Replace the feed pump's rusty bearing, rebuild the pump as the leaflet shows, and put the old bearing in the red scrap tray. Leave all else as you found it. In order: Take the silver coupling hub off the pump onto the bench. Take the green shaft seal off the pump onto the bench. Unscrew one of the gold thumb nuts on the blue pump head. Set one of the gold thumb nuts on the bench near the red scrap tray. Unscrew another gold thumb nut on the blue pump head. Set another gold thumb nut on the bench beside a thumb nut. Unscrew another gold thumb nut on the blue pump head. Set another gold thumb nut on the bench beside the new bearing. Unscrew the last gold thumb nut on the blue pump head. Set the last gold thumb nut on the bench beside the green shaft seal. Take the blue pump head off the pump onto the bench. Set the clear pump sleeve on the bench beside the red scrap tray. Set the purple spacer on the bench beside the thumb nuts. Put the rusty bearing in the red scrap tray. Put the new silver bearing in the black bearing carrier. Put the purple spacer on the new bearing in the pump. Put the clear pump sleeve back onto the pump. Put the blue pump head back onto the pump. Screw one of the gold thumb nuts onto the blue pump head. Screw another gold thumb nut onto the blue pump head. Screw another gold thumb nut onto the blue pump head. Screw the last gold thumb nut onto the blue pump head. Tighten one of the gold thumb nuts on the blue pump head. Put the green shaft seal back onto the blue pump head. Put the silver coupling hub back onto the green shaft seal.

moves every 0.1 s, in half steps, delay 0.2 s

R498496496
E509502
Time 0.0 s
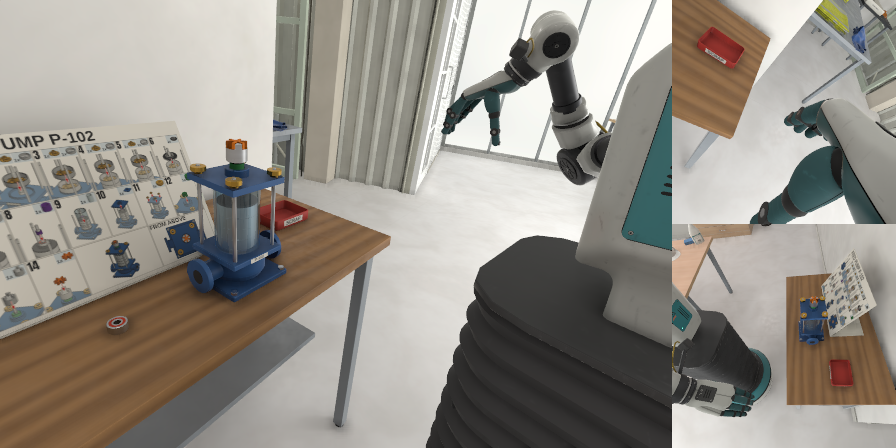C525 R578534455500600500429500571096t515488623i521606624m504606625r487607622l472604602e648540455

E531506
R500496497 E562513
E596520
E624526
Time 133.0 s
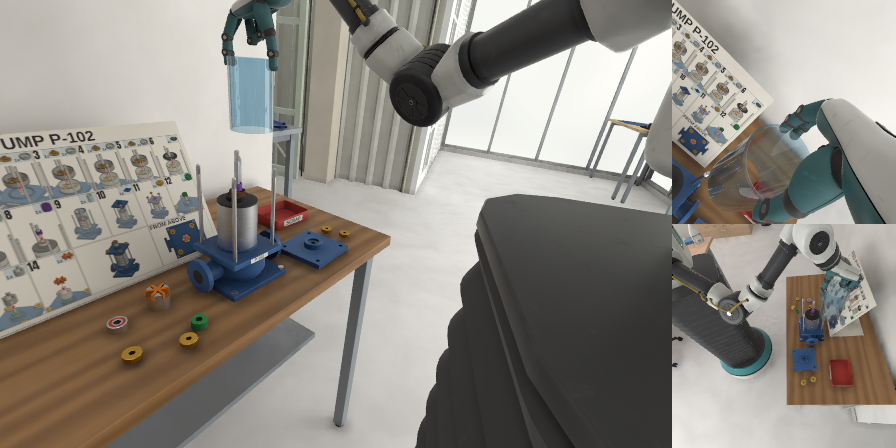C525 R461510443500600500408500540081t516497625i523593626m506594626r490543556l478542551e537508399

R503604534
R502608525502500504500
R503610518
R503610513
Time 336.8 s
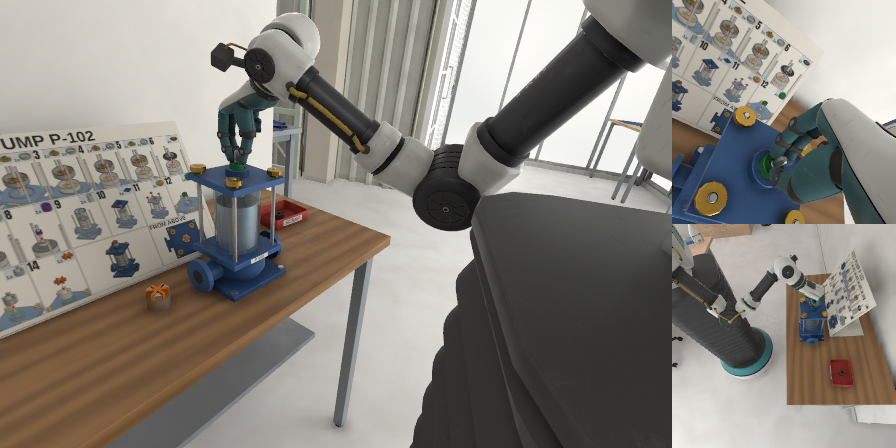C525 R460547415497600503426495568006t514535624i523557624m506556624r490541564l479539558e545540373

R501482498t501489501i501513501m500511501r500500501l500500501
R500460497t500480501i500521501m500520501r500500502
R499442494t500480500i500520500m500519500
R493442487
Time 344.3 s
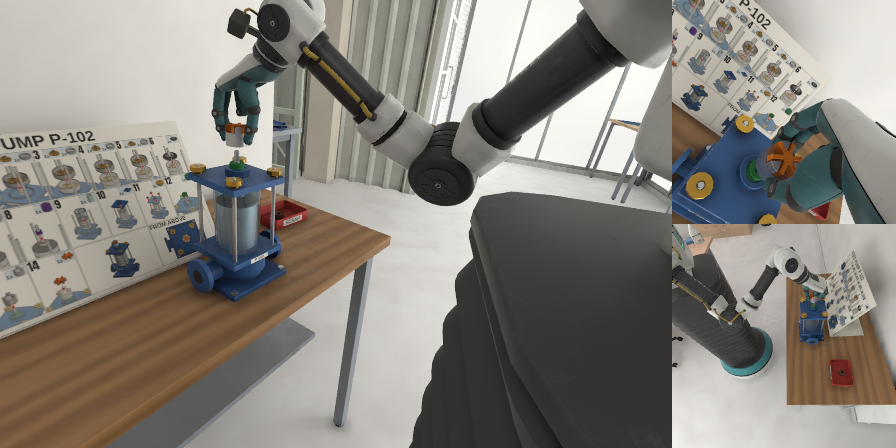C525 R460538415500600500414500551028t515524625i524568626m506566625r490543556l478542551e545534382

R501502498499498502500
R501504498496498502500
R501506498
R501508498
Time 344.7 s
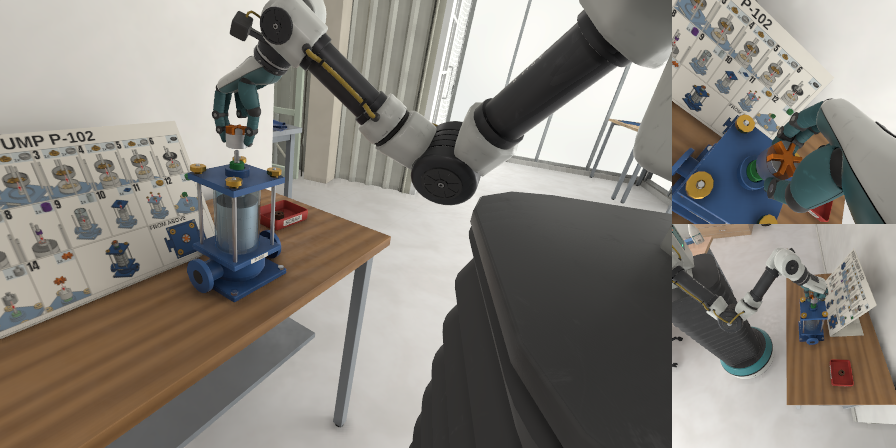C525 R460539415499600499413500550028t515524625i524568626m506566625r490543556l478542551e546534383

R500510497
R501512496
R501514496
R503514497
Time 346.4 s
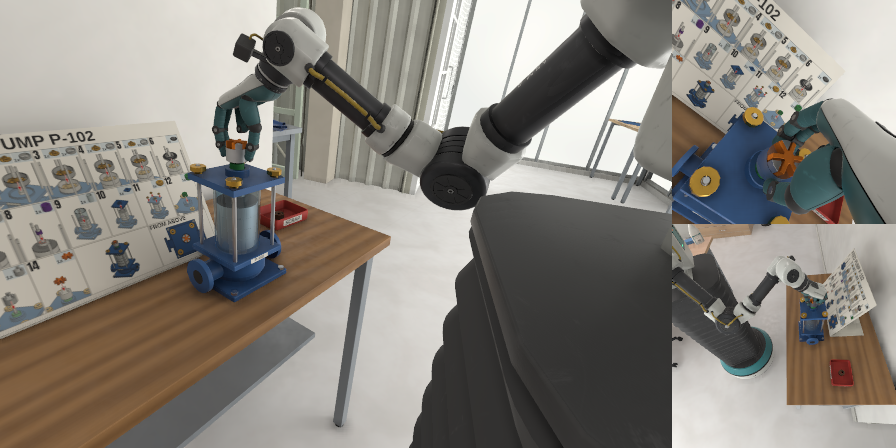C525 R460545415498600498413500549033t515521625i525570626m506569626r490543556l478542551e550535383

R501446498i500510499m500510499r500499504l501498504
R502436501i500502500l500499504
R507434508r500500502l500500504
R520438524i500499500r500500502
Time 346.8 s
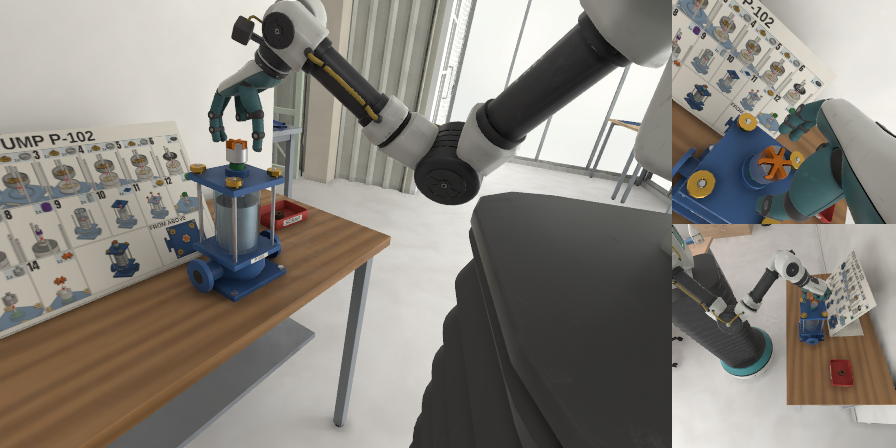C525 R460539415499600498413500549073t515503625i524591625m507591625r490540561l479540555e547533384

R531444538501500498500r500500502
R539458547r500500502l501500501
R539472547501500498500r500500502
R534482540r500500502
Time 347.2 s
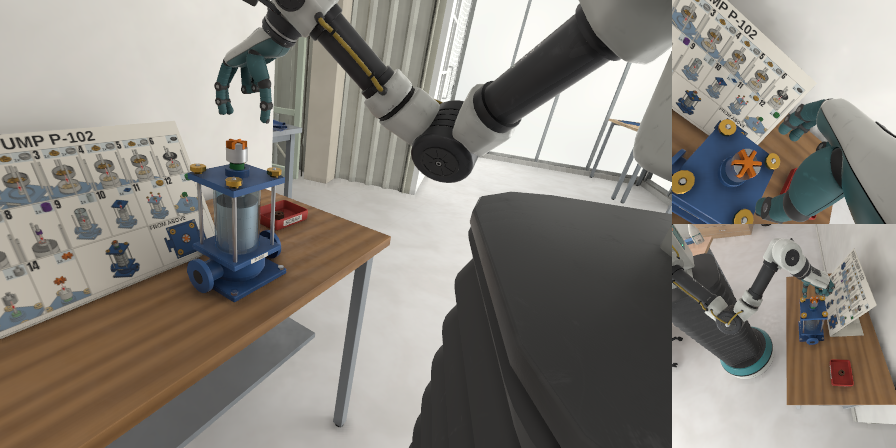C525 R464527420499600499413500549073t515503625i524590625m507591625r490540563l478539559e548526392

R528486533
R520492524
R511496514
R506496505
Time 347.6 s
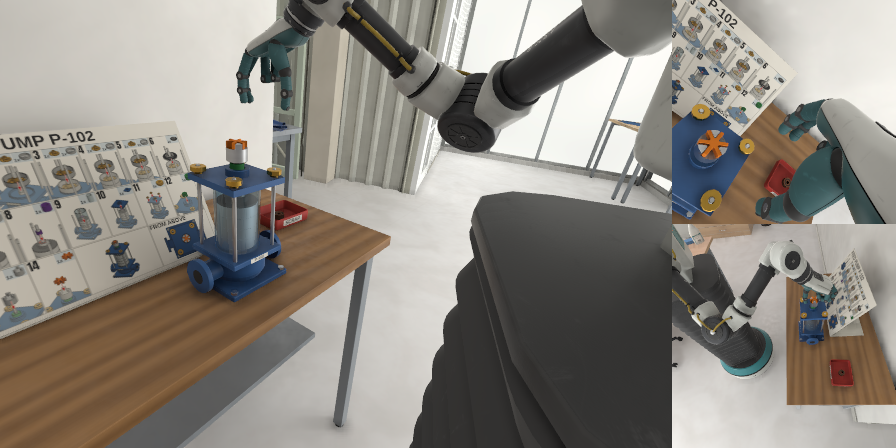C525 R471523429500600499413500549073t515503625i524590625m507591625r490540566l479539560e560516403

hold
hold
hold
hold
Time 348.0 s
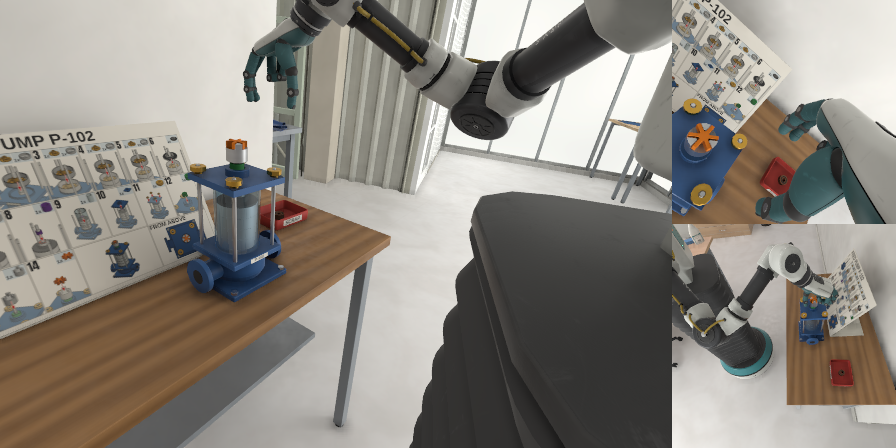C525 R472523431500600499413500549073t515503625i524590625m507591625r490540566l479539560e564512406

hold
hold
hold
hold
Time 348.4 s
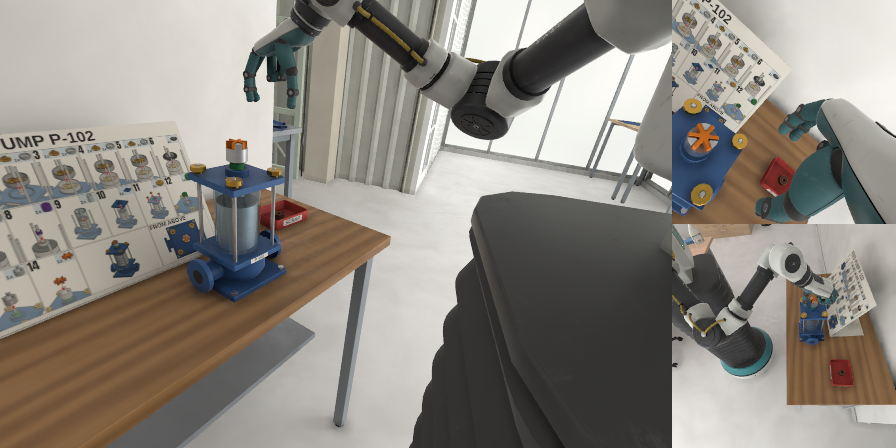C525 R472523431500600499413500549073t515503625i524590625m507591625r490540566l479539560e564512406

hold
hold
hold
hold
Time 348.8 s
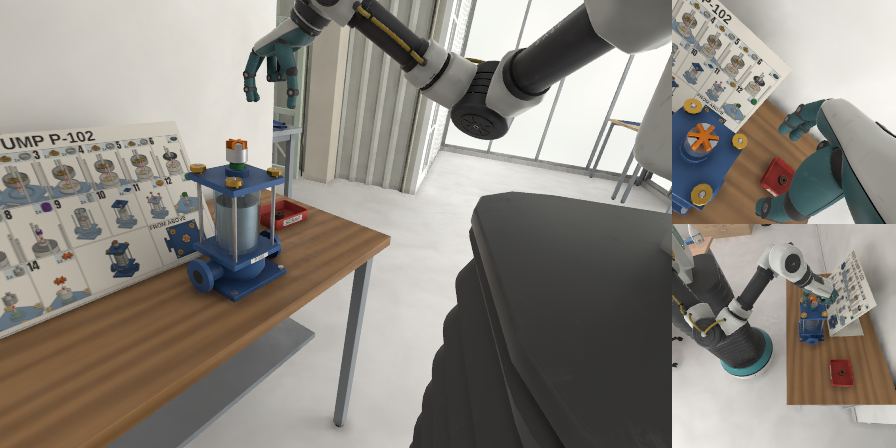C525 R472523431500600499413500549073t515503625i524590625m507591625r490540566l479539560e564512406

done
